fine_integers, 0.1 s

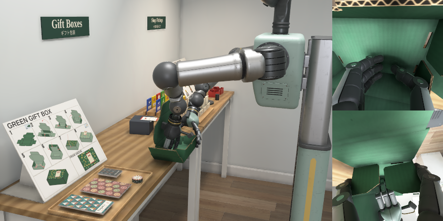R 460 -98 816, 6 71 -71, -100 9 0, 126, tips 0 -86 137, 23 65 149, 0 79 142, -23 79 142. L 497 31 802, 23 -15 -96, 5 99 -14, 17, tips 0 16 142, 23 -18 144, 0 -19 146, -23 -19 146. Base. Camera -15 1545 1408, 32 -91 -25, -94 -33 2
46034,-9781,81603,-16705,18261,6973,12610,0,-8615,13731,2303,6477,14932,0,7898,14170,-2303,7860,14164,49690,3084,80161,484,28941,-2191,1711,0,1612,14243,2303,-1776,14415,0,-1869,14590,-2303,-1888,14605,0,0,0

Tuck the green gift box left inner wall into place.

45730,-9551,81373,-16854,18188,7071,12368,0,-6815,14631,2303,4777,15132,0,7199,14570,-2303,7260,14564,49411,3231,79050,549,28962,-2127,2080,0,1912,14437,2303,-1890,14612,0,-1882,14585,-2303,-1901,14600,-1,-6,1
